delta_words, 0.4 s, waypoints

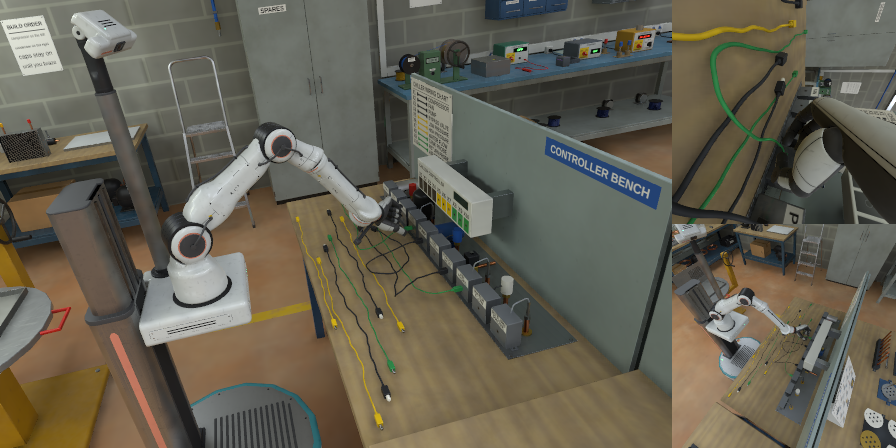R 165 881 1553, 75 64 18, -23 0 97, 4, tips 25 48 155, 26 85 156, 9 62 101, -14 58 88, -31 57 79. Base. Camera 912, -5 47 88, 99 11 0

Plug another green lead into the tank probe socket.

R right 1 tipaway 0 close 4t500504500i500496500m499500504r500499505l501498506 B500500500
